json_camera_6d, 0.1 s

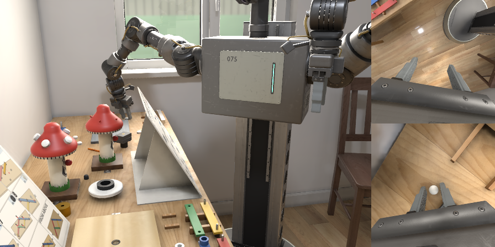R -311 -37 1811, 18 80 57, 88 13 -46, 32. L 322 -48 831, 1 95 30, 46 -27 85, 72. Camera 518, -1 -95 -30
{"right": {"position": [-0.311, -0.037, 1.811], "rotation": [0.447, -0.580, 0.682, 0.877, 0.132, -0.462], "gripper": 0.032}, "left": {"position": [0.322, -0.048, 0.831], "rotation": [-0.888, -0.132, 0.441, 0.460, -0.268, 0.846], "gripper": 0.072}}

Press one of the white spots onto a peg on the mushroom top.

{"right": {"position": [-0.311, -0.037, 1.811], "rotation": [0.447, -0.580, 0.681, 0.877, 0.133, -0.462], "gripper": 0.000}, "left": {"position": [0.322, -0.048, 0.831], "rotation": [-0.888, -0.132, 0.441, 0.460, -0.268, 0.847], "gripper": 0.072}}
